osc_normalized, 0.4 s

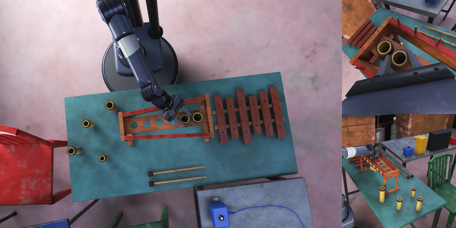R 496 237 202, 50 57 -65, 75 -66 0, 47. Base. Camera 587 160 1306, -11 2 -99, 13 99 0

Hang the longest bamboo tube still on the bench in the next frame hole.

[0.003, 0.000, 0.002, 0.000, 0.000, 0.000, -0.13, 0.000, 0.000, 0.000]
